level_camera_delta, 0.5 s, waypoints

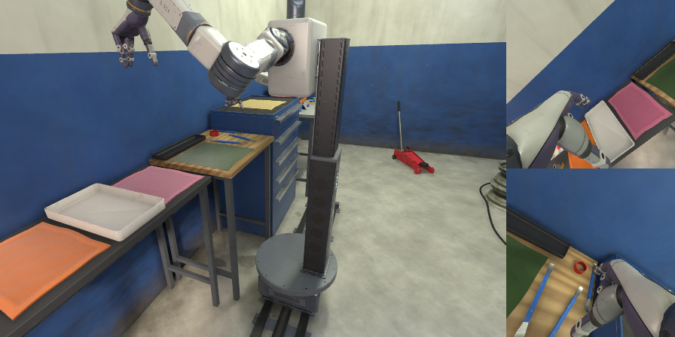R -120 306 1562, 0 100 0, -84 0 55, 72, tips 15 -12 123, 15 105 124, 6 44 75, -10 40 66, -21 39 60. L -332 25 840, 3 100 1, 87 -3 -49, 96, tips 15 12 123, 23 -106 124, 6 -106 125, -10 -40 66, -21 -39 60. Base. Camera 1343, -1 41 91, 100 3 0

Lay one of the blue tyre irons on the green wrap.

R500499500500500500499t500500500i500500501m500500500r500500500l500500500 L470654588510554491500t500500500i500500500m500500500r500500500l500501501 B500500500
